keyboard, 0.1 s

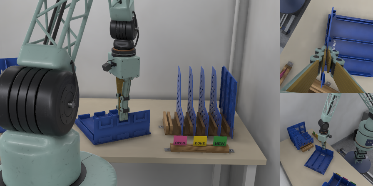R -51 586 1430, 0 100 0, -46 0 89, 2. Base. Camera 693, 1 33 94, 100 -3 0

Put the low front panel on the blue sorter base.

> z10
